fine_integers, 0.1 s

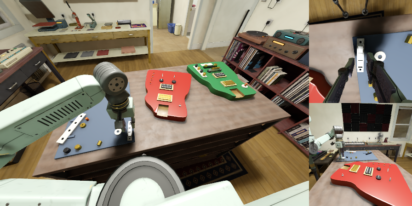R 487 38 60, 0 0 -100, 12 99 0, 29. Base. Head -14 48. Camera 232 -19 466, 65 -16 -74, -24 -97 0
48685,3848,5972,1927,31340,11,2865,0,0,0,-2426,8379

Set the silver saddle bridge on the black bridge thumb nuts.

48692,3854,4119,1920,31330,21,2865,-1,3,0,-2415,8379
